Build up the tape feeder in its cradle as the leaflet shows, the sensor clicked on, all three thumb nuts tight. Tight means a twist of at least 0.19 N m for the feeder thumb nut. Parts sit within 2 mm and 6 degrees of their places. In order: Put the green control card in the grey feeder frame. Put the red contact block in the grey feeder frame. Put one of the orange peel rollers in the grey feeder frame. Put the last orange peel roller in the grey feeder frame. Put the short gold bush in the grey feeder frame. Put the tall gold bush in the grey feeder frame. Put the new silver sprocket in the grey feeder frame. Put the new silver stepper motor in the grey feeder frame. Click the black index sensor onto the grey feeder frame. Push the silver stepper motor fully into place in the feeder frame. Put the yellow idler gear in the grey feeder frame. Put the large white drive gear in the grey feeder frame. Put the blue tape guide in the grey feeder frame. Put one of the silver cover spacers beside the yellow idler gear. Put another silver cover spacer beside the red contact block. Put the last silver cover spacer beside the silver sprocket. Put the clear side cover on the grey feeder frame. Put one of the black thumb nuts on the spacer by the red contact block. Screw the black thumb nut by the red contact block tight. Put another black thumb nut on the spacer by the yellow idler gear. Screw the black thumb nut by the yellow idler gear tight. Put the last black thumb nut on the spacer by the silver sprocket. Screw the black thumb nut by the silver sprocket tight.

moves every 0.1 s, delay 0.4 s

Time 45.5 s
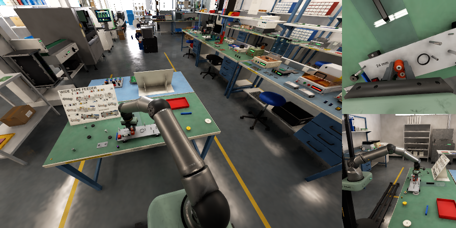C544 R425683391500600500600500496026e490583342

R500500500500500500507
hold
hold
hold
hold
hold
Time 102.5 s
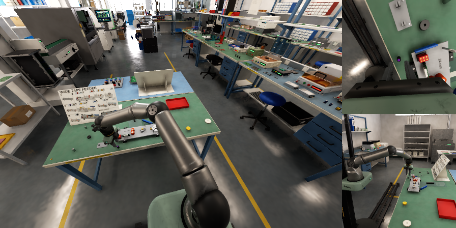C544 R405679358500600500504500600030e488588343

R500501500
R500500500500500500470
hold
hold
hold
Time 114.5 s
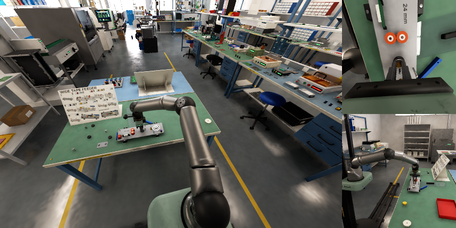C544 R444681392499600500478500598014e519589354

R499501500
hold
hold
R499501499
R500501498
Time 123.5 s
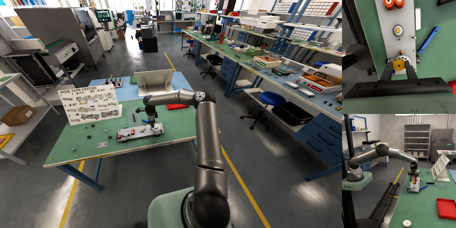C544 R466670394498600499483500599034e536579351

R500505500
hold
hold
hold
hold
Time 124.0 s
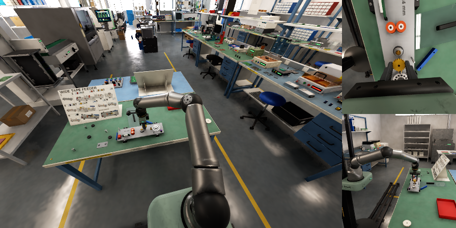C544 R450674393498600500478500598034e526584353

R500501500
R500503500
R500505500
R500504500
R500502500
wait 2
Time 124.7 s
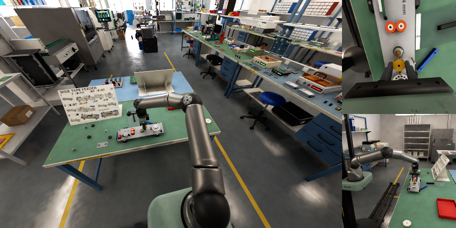C544 R450675393498600500478500598034e526585353

R501506500
R501511500
R500513500
R500512500
R500508500
hold
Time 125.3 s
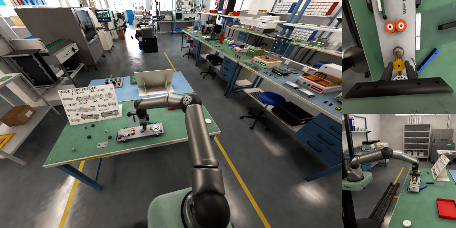C544 R450677393498600500478500598034e526586354

hold
hold
R501501500500500500514
R501500500500500500509
hold
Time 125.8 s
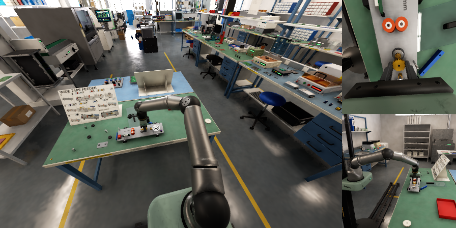C544 R450682393498600500478500598034e525588354

hold
hold
hold
hold
R503488501
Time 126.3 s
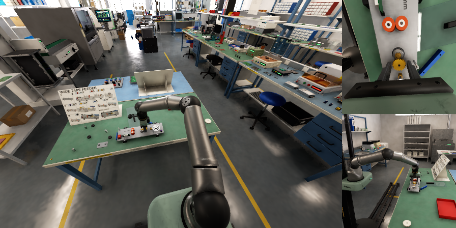C544 R450682393498600500478500597043e525588354

R510477502500501500500
R527480506500503500500e524487497
R543489510500505500500e535490497
R551495512500506500500e538490495
R552497511500506500528e537491494
R552499511499506500500e535493493
R552499511499506499500e533495492
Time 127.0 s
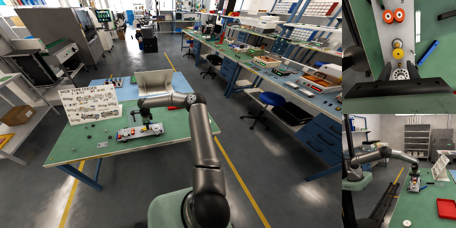C544 R459675395498600500481500598043e531583353

R552499511500505499500
R551500511500505500500
R551500511500506500500
R552499512500506499500e529500490
R552499511500506499500
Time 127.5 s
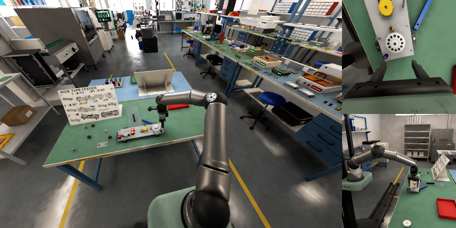C544 R488673402499600500492500600071e551579349

R552500511500506500500
R551499512500505500500
R551499512500505500500e523505490
R552500511500506499500e522507491
R552499511500506499500e520506491
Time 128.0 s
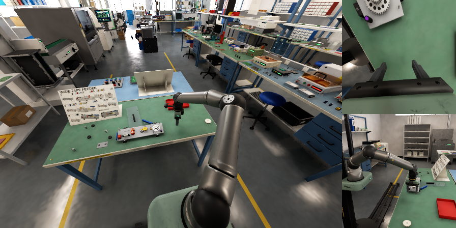C544 R514673407499600500503500600071e567577344

R551499511500506500500
R551500511500506500500
R552500511500506499500
R552499511500506499500e514512495
R552500511500506500500
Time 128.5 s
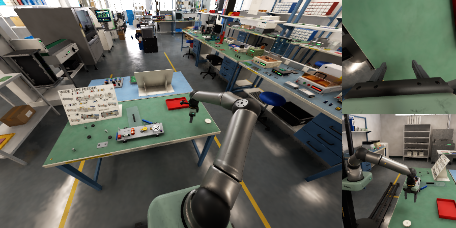C544 R546672414499600500515500599071e580580338

R550501511500505500500
R541504509500504499500
R530506507500504499500
R516508504
R505508501
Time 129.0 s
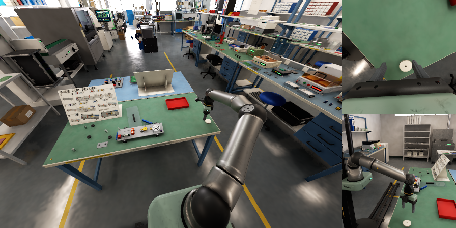C544 R572672420499600500525500597071e588585335

R500505500
hold
hold
hold
hold
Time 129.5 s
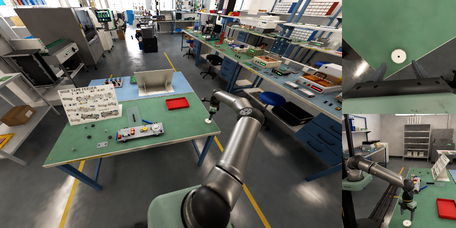C544 R586676423500600500530500595071e589591337

R498513500
R497526500e502515503
R498530501
R499527500
R499520500
R500511500
R500504500
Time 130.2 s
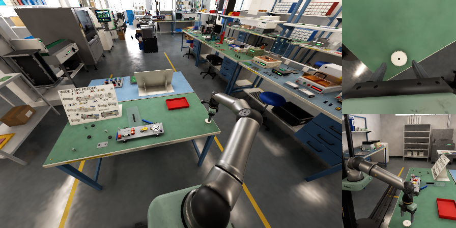C544 R585682423500600500530500595071e590595337

R500501500
R500500500500500500460
R500500500500500500460
R500500500500500500460
R500500500500500500490
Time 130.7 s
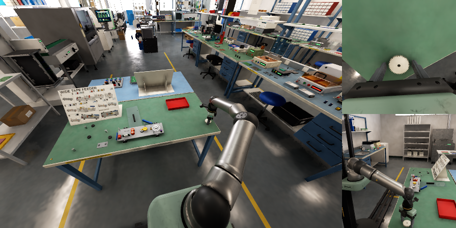C544 R585691423500600500530500595071e589600339

R500500500500500500490
R500500500500500500490
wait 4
R499487500
R496474499
R484467496
R470467494e497474493
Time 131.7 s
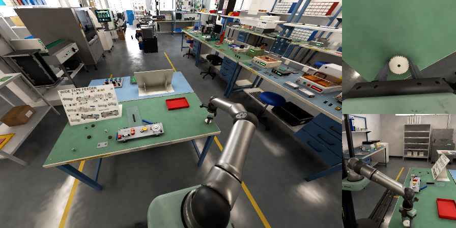C544 R585691423500600500530500595054e589600339

R459474492
R454483490
R450490489
R450495488e487485502
R450497489e486489504
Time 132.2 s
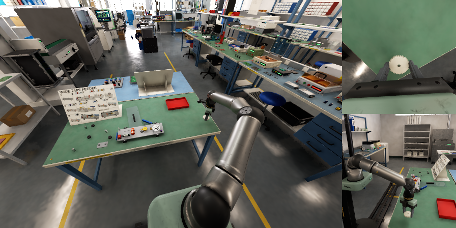C544 R576676421500600500530500595054e588590337

R450498490e483490506
R450498489e482491506
R450498489e481492507
R450497489e479493508
R449498489e477494508
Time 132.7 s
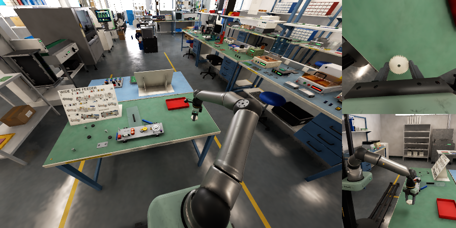C544 R548672415500600500530500595054e581580337

R449498489e475495508
R450498489e474496509
R450498489e473497509
R449498489e472499509
R449498489e471500508
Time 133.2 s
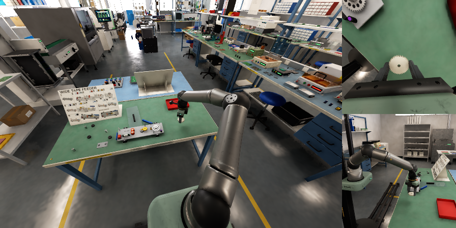C544 R520671409500600500530500595054e569575342

R450498489e470501508
R451498490e469502507
R450499489e468504507
R450502489
R453505490
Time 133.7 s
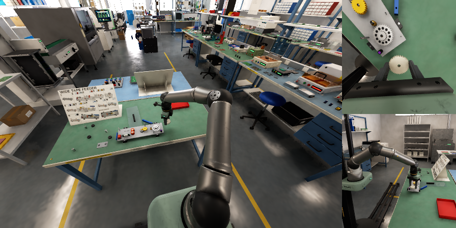C544 R491670402500600500530500595054e554574347

R466512493
R481518495
R493515498
R498509500
R500505500
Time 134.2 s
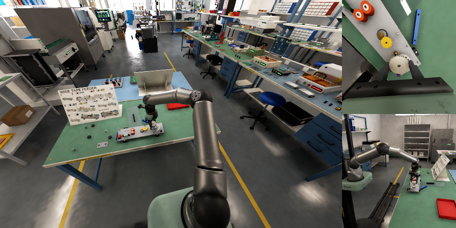C544 R464671396500600499530500596054e535576350

hold
hold
hold
hold
R500501500
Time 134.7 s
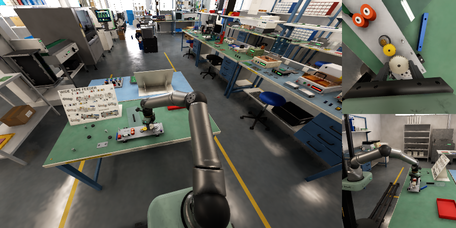C544 R461677396500600500530500595054e530580352

R500503500
R500505500
R500504500
R500502500
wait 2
R500505500e502505502
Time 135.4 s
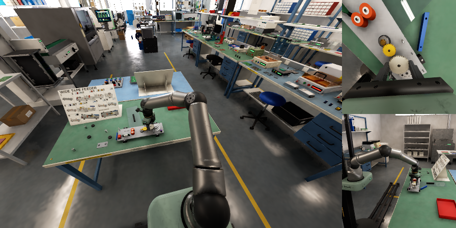C544 R461679396500600500530500595054e530581352

R500509500
R500507500
hold
hold
R500500500500500500514
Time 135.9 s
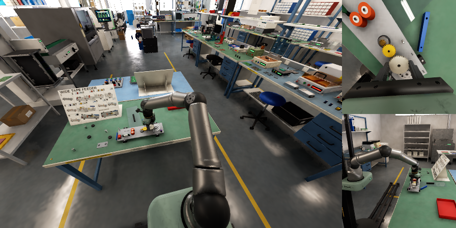C544 R461680396500600500530500595054e530582353

R500500500500500500508
hold
hold
hold
hold
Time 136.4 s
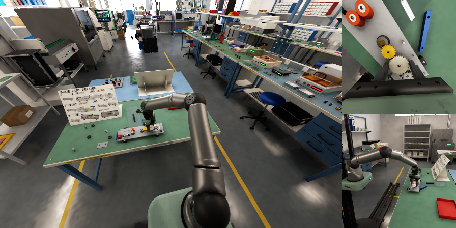C544 R461682396500600500530500595068e530583353

R500488501
R498477505500501500500
R491475519500503500500
R483480533500505500500
R479488540500506500500e469525506
R479495541500507500466e464534506
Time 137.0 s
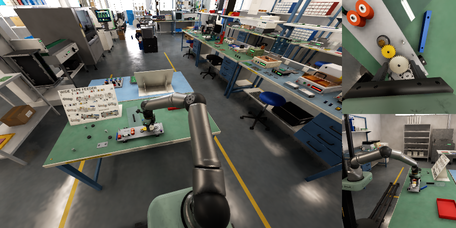C544 R461680396500600500530500595062e530582352

R483502534501506500500
R488506523501504500500
R494507512
R498508504
R500505501
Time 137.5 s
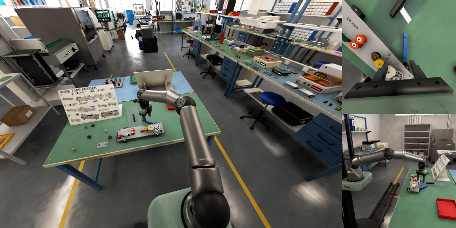C544 R452670413500600499539501592051e517590354

hold
R500500500
hold
hold
hold
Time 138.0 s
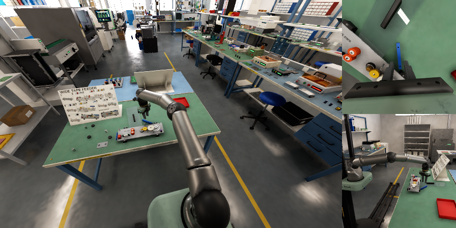C544 R449673419500600500542500591028e509598354

R500513500
R500526500
R500530500
R500527500
R500520500
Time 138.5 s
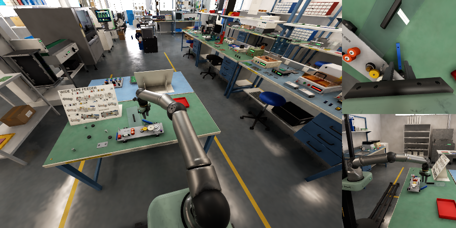C544 R449674420500600500542500591028e509598354

R500512500
R500504500
hold
R500500500500501500472
hold
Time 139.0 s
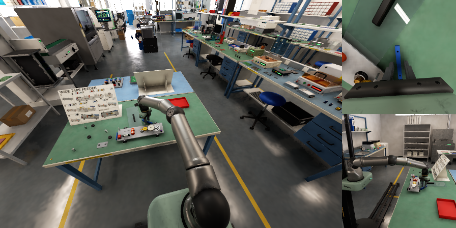C544 R449688419500600500542500591028e508605355

hold
hold
hold
hold
R500486500500499500500
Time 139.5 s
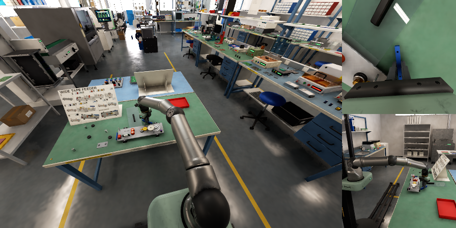C544 R449688420500600500543500590011e508606355

R502472499500497500500
R509468495500491500500e517476500
R516472491500485500500e527474501
R519480490500482500500e529478501
R519490490500481500500
R519496490499481500500
R519497489499482500500
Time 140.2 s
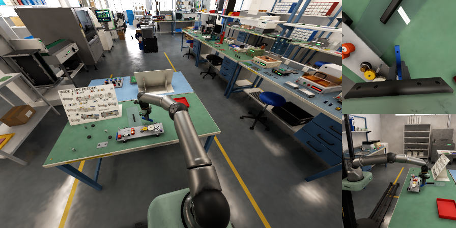C544 R452678418500600500533500594011e512599355

R519498489500482500500
R518501490500482500500
R515505493500486500500
R510511495500490500500
R505511497
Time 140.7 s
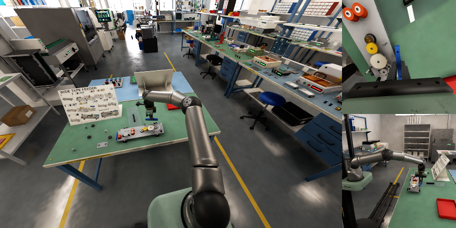C544 R463673412500600500498500600011e527589355

R501509499
R500505500
R500502500
hold
R500500500500499500500
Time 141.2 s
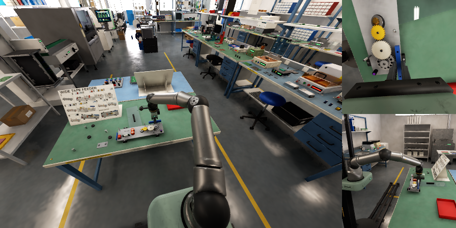C544 R469677409500600500478500598011e534588355

hold
hold
R500501500
R500503499
R500505499
R500504500
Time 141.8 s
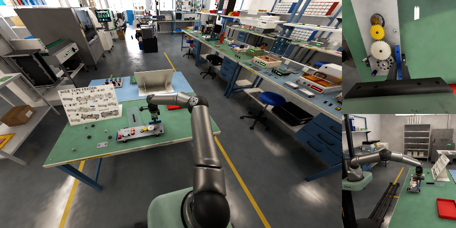C544 R469678409500600500478500597011e534588355

R500502501
hold
R500502500
hold
R500501500
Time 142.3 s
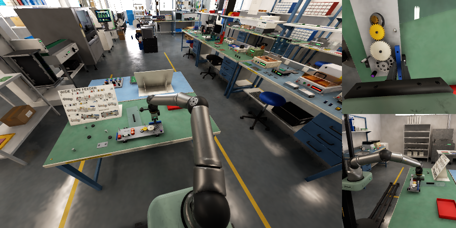C544 R469679409499600500478500597011e534589355

R500506500
R500510500e499509503
R501507500
hold
R501501500
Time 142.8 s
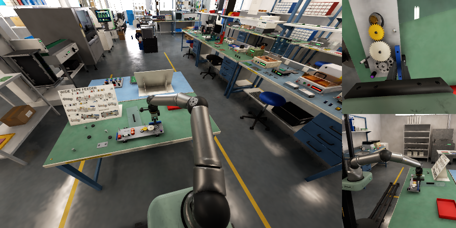C544 R469680409500600500478499598011e534589355

hold
R500501500500500499514
R500500500500500499508
hold
hold
hold
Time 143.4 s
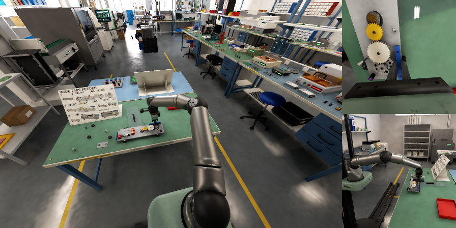C544 R469683409500600500478500598011e534591356

hold
R500490500
R500480500
R501472499
R501468500
R500472500
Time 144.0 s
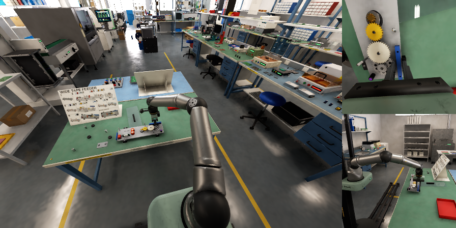C544 R469683409501600500478500598019e534591356

R499480500e503495498
R500490500e503499499
Re501499500
hold
hold
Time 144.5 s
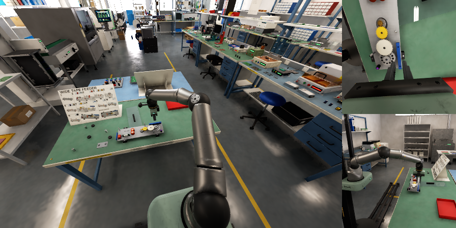C544 R469667409500600501478499597019e535583353

hold
hold
B500503500
B500509500
B500517500
R499500500 B500525499
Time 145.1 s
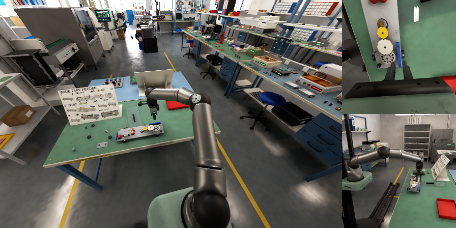C544 R469666409500600500478500598019e535583353

B500533499
B500540499
B499547499
B499553499
B500559499
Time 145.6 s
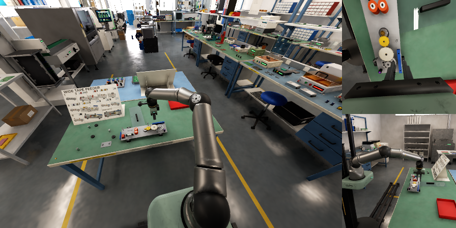C544 R469666409500600500478500598019e537583353

B500562498
B500565498
B499567498
B499568499
B499567499
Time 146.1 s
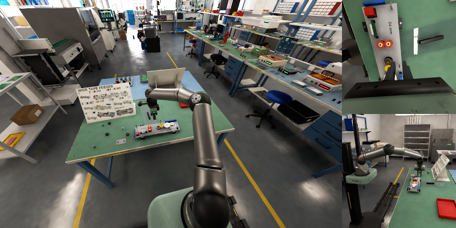C544 R469666409500600500478500598019e535583353

B499566498
B500563498
B499560499
B499556499
B499550499
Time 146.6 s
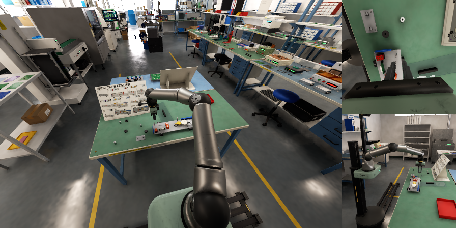C544 R469666409501600500478500598019e539583354

B499543499
B500536499
B499529499
B499521499
B500513500
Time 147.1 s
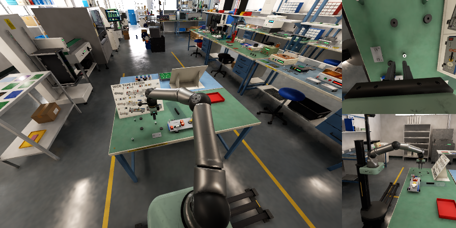C544 R469666409501600500478500598019e538583353

hold
hold
hold
hold
hold
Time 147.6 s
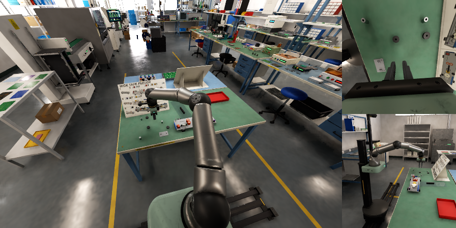C544 R469666409501600500478500598019e536583353

hold
R491497505500504502500
R480495510499508503500
R469497515499512505500
R463501519500515506500
R461502521500516507500
